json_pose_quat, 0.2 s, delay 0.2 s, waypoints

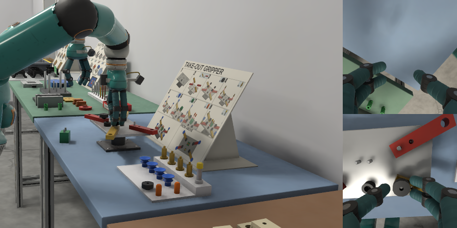R 466 -116 952, 0 0 -100, 13 -99 0, 29, tips 0 -24 146, 12 23 147, -12 23 147. L 392 335 1005, 0 0 -100, -78 -63 0, 41, tips 0 30 145, 12 -29 146, -12 -29 146. Base. Camera 250 -1367 1217, 29 94 -19, 96 -29 5
{"right": {"position": [0.466, -0.116, 0.952], "rotation": [0.001, -0.998, -0.063, -0.002], "gripper": 0.029, "thumb": [0.000, -0.024, 0.146], "index": [0.012, 0.023, 0.147], "middle": [-0.012, 0.023, 0.147]}, "left": {"position": [0.392, 0.335, 1.005], "rotation": [0.000, -0.902, 0.432, 0.002], "gripper": 0.041, "thumb": [0.000, 0.030, 0.145], "index": [0.012, -0.029, 0.146], "middle": [-0.012, -0.029, 0.146]}, "base": [0.000, 0.000, 0.000]}

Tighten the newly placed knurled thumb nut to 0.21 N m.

{"right": {"position": [0.464, -0.117, 0.951], "rotation": [0.002, -0.868, -0.497, -0.002], "thumb": [0.000, -0.023, 0.146]}, "left": {"position": [0.392, 0.334, 1.005], "thumb": [0.000, 0.029, 0.146], "middle": [-0.012, -0.028, 0.147]}}
